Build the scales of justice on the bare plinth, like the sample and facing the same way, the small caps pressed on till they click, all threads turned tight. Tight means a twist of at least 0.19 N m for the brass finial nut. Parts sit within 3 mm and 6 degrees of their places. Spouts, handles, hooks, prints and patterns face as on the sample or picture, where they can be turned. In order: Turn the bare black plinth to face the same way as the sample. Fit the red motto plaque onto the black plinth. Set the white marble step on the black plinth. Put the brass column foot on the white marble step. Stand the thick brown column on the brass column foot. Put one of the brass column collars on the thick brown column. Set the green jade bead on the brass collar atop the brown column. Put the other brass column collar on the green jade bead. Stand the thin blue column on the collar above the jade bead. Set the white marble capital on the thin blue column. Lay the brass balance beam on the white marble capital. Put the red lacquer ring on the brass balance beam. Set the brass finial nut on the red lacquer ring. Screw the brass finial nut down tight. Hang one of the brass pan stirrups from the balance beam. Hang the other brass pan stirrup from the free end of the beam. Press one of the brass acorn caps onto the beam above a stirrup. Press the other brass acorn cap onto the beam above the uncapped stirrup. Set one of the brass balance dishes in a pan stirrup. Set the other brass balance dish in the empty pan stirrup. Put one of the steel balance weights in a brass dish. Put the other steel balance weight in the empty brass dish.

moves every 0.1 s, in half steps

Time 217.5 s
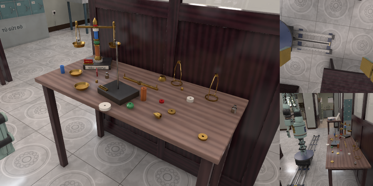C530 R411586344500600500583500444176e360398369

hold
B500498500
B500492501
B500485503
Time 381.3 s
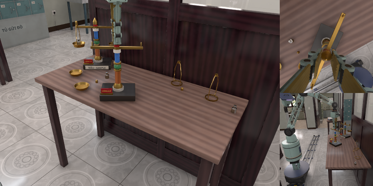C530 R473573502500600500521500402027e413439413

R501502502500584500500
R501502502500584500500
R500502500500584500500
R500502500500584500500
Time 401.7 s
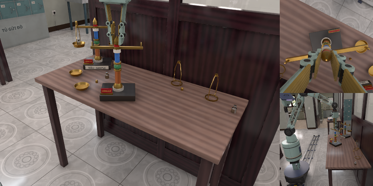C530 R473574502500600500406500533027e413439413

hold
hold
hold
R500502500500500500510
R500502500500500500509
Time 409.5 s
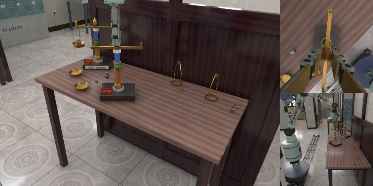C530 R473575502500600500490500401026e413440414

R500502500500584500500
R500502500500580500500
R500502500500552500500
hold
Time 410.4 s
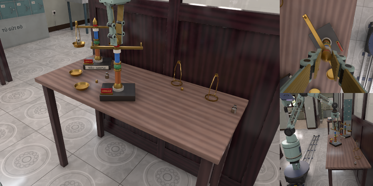C530 R473575502500600500442500419032e413440414

hold
R500500500500502500500
hold
hold
hold
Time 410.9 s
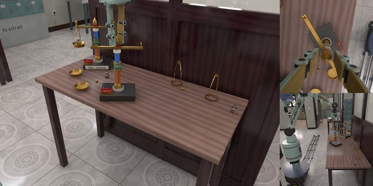C530 R473575502500600500441500419044e413440414

R514494492
R529486481
R549476466
R566472461500496500500
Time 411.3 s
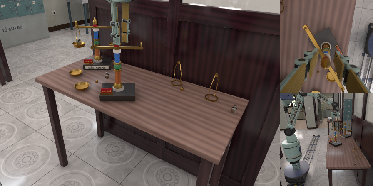C530 R480571498500600500441500419044e415439411

R586478467499486498500
R598488480497476499500
R603498493497468497500
R605504501498464494500
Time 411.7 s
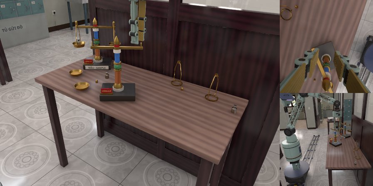C530 R500569494500600499457499410044e425442411

R604510503498462494500
R602518504499462494500
R604524503499462494500
R599530503499462494500
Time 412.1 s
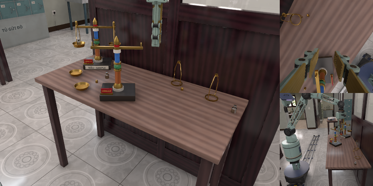C530 R521572494502600499483499401044e438451415

R600536505501462493500
R598538506501462493500
R598536506501462493500
R598540506501462493500
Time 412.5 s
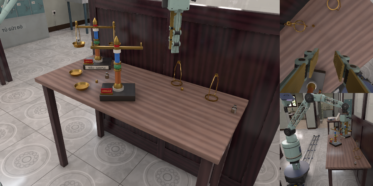C530 R539579495503600500508499400044e451462420

R599540503503462492500
R597538504503462492500
R598538506503462492500
R598538506503462492500
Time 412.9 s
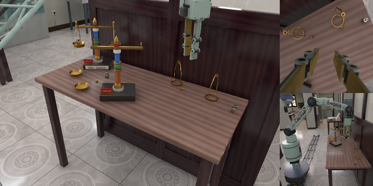C530 R562587495506600502538500407044e465474422

R600540505503462492500
R598540506503462492500
R598538506504462494500
R597538504504464494500
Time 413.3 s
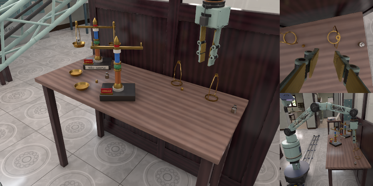C530 R582595496506600505562500421044e479491424

R589540505504466494500
R574542505504472494500
R548540506504482494500
R523536503
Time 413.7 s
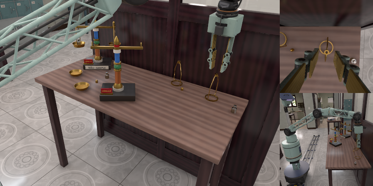C530 R595602496507599508574501433044e490509425

R508520503
R502508504501500497500
hold
hold
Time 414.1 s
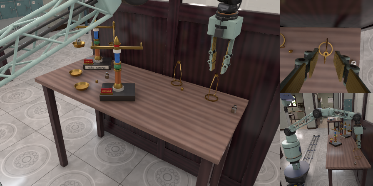C530 R596604496508599509574500433044e491509425

R500514500500498500493
R498526501500496500500
R500532500500496500500
R498524501
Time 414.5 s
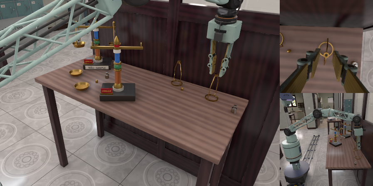C530 R596609496508599509576500435037e491510425

R500514500
hold
hold
hold
hold
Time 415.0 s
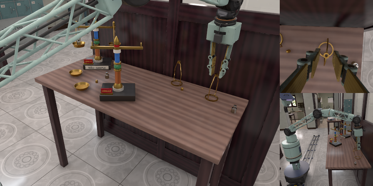C530 R596610496508599509576500435037e491510425

R500500500500500500474
hold
hold
hold
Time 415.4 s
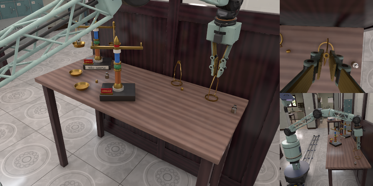C530 R596610496508599509576500435015e491510425

hold
hold
R500500500500500500494
hold
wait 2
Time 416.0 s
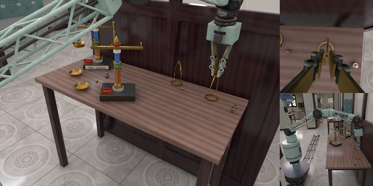C530 R596610497508599509576500435015e491510425

hold
hold
R498482501500498500500
R489464500
R466444502500492500500
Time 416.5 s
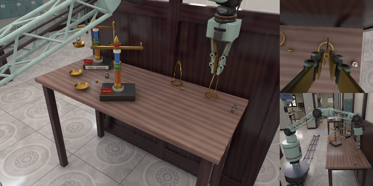C530 R594606497508599509577500436015e490508425

R443438505500484500500
R418438507500478500500
R403444507498474501500
R397450507498472501500
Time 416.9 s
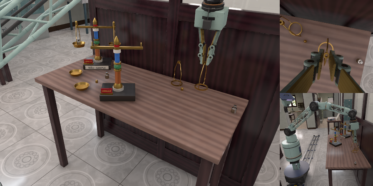C530 R577594498508599511586499449015e478488422

R397448507497472503500
R397448507498472505500
R399450508498472505500
R398450507498472505500
